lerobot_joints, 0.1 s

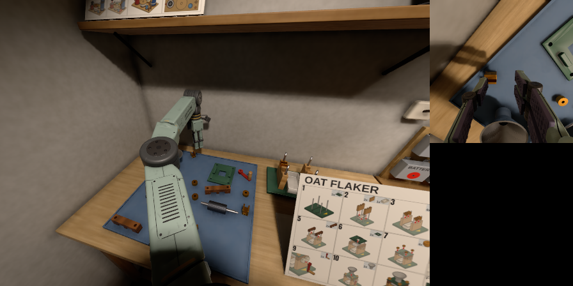R joints -31 102 89 43 82 100 47, 897 109 113, -1 0 -100, -86 -50 1, 44. Torso joints 601. Base. Camera 245 1 550, 83 1 -56, 1 -100 0
{"j1.pos": -31.0, "j2.pos": 102.2, "j3.pos": 89.3, "j4.pos": 42.7, "j5.pos": 81.9, "j6.pos": 99.9, "j7.pos": 47.3, "grip.pos": 37, "t1.pos": 600.9, "forward.pos": 0.0, "left.pos": 0.0, "turn_left.pos": 0.0}

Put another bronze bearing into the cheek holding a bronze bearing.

{"j1.pos": -29.6, "j2.pos": 100.6, "j3.pos": 90.6, "j4.pos": 36.5, "j5.pos": 83.4, "j6.pos": 98.4, "j7.pos": 52.4, "grip.pos": 37, "t1.pos": 601.0, "forward.pos": 0.0, "left.pos": 0.0, "turn_left.pos": 0.0}
